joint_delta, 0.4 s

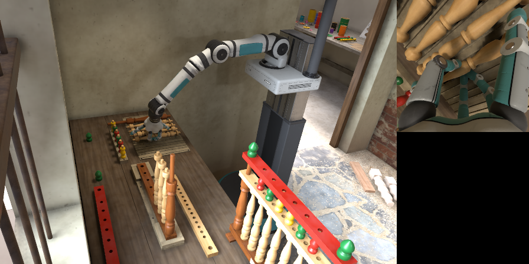R joints -2 85 50 -29 49 -69, 730 -67 24, 1 -36 -93, 0 93 -36, 19, tips 0 -18 146, 104 -34 137, 7 15 145, -8 15 145, -104 -34 137. Torso joints 866. Base. Camera 1140 1407 1004, -36 -77 -52, -92 38 7

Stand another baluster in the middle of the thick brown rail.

R497490514499500504485t500532477i492503506m491475483r511475482l508503506 B500500500
